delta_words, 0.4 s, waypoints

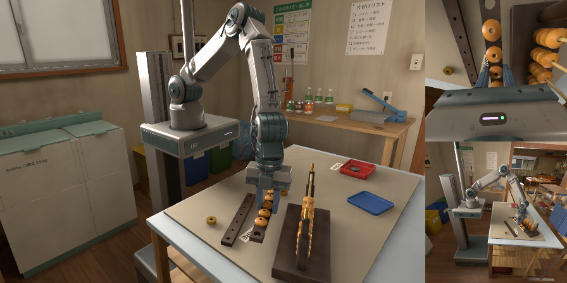R 133 403 595, 0 100 0, 92 0 -39, 29. Base. Camera 489, -1 33 94, 100 4 0

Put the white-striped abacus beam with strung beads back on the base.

R right 55 up 140 near 44 tipaway 0 close 19 B500500500
